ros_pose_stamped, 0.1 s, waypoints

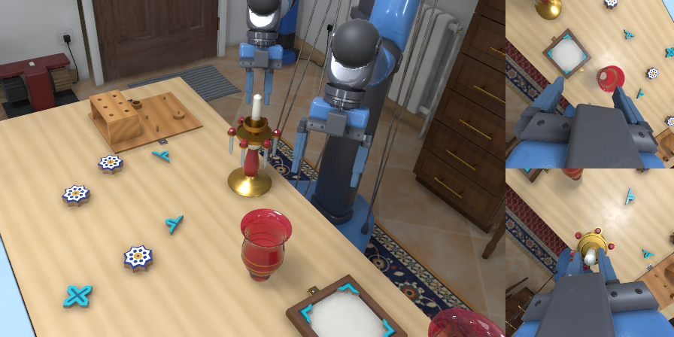R 408 141 262, 18 29 -94, 84 -54 0, 31. L 485 464 314, 26 22 -94, 64 -77 0, 94. Base. Camera 972 897 843, -46 -61 -64, -83 55 7
right_pose: {position: {x: 0.4076, y: 0.1415, z: 0.2620}, orientation: {x: -0.865, y: -0.472, z: -0.151, w: 0.083}}
right_gripper: {position: 0.0309}
left_pose: {position: {x: 0.4852, y: 0.4640, z: 0.3143}, orientation: {x: -0.925, y: -0.337, z: -0.165, w: 0.060}}
left_gripper: {position: 0.0940}
base: {forward: 0.0000, left: 0.0000, turn_left: 0.000}

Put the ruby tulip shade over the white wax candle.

right_pose: {position: {x: 0.4053, y: 0.1378, z: 0.3169}, orientation: {x: -0.865, y: -0.470, z: -0.154, w: 0.087}}
left_pose: {position: {x: 0.4851, y: 0.4639, z: 0.3143}, orientation: {x: -0.925, y: -0.337, z: -0.165, w: 0.060}}
base: {forward: -0.0003, left: 0.0001, turn_left: 0.000}
